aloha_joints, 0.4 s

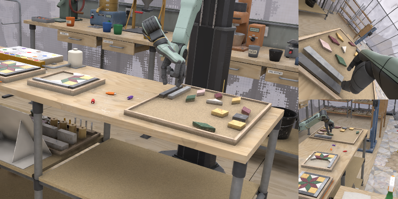R joints -15 20 105 41 -110 -73, 523 251 86, 14 6 -99, -27 96 2, 24, tips 19 26 149, 20 87 150, 8 52 90, -13 49 79. Torso joints 664. Base. Camera 1836 1290 535, -71 -63 -31, -68 73 8
[-0.262, 0.350, 1.827, 0.722, -1.923, -1.282, 0.21, 0.019, 0.026, 0.149, 0.020, 0.087, 0.150, 0.008, 0.052, 0.090, -0.013, 0.049, 0.079, 0.664, 0.000, 0.000, 0.000]

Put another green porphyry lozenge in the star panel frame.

[-0.400, 0.342, 1.797, 0.739, -1.922, -1.361, 0.22, 0.019, 0.026, 0.149, 0.019, 0.087, 0.150, 0.007, 0.052, 0.089, -0.013, 0.048, 0.079, 0.664, 0.000, 0.000, -0.001]
